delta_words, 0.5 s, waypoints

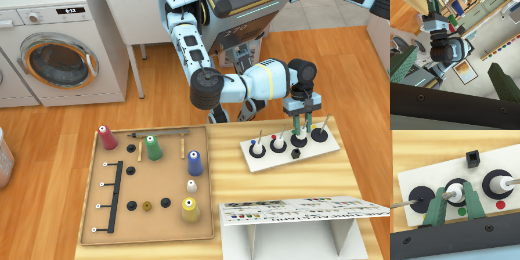R 311 921 604, 12 87 -48, -97 0 -25, 27. L 541 691 644, -91 38 -15, -19 -73 -65, 110. Base. Camera 1008, -5 83 56, 100 6 0

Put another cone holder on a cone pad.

R down 28 tipaway 0 close 27 L right 0 B500500500
